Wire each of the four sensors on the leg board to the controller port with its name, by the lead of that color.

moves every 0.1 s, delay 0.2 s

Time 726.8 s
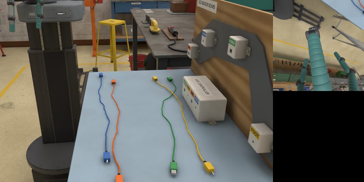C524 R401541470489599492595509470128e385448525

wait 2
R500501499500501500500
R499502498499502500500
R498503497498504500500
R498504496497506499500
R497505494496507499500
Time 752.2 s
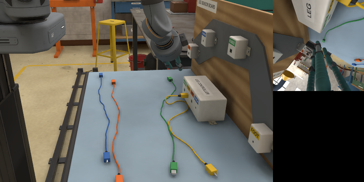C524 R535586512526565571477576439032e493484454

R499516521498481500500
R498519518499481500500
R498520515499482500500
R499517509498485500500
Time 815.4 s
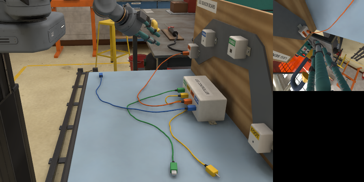C524 R511569541561555557460584463032e458472486

R457520494500479501500
R457520494500480501500
R457520494500480501500
R457520496500480500500
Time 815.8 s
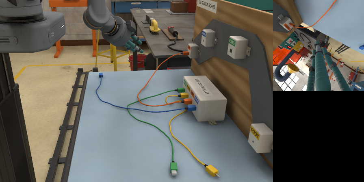C524 R492577539542555572472583452032e461479483

R458520496500480500500
R459521496500480501500
R460522497500480501500
R461525498500480500500
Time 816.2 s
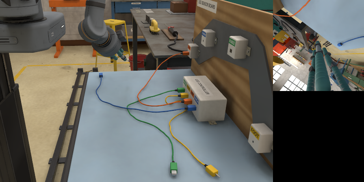C524 R474586537520555581488583446032e466488483

R464528499500481500500
R476524501500484501500
R489517502500489501500
R496511503500494500500
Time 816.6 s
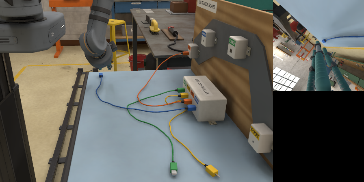C524 R458597536496555583503583445032e472501485

R498506503499498500500
hold
R500500501
hold
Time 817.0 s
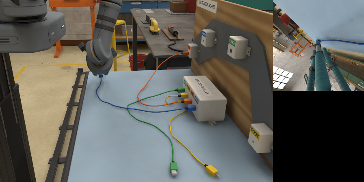C524 R456601537489555583507583445032e473503486

hold
hold
R500506512501499500500
R499512523
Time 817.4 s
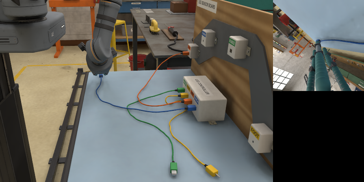C524 R456601537489555583507583445032e473503486

R498514524500499500500
R498511518500499500492
R498508511500500500500
R499506507500501499469
